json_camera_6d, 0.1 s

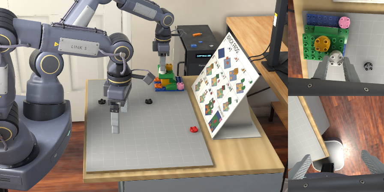R -69 65 1405, -1 87 49, -17 48 -86, 110. L 80 -130 2098, -1 87 49, 5 49 -87, 31. Base. Camera 1031, 1 -87 -49
{"right": {"position": [-0.069, 0.065, 1.405], "rotation": [0.985, 0.092, -0.145, -0.172, 0.479, -0.861], "gripper": 0.110}, "left": {"position": [0.080, -0.130, 2.098], "rotation": [0.999, -0.016, 0.044, 0.046, 0.491, -0.870], "gripper": 0.031}, "base": [0.000, 0.000, 0.000]}

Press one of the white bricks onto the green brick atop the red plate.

{"right": {"position": [-0.069, 0.065, 1.405], "rotation": [0.985, 0.092, -0.145, -0.172, 0.479, -0.861], "gripper": 0.110}, "left": {"position": [0.080, -0.130, 2.098], "rotation": [0.999, -0.015, 0.045, 0.046, 0.492, -0.869], "gripper": 0.040}, "base": [0.000, 0.000, -0.001]}
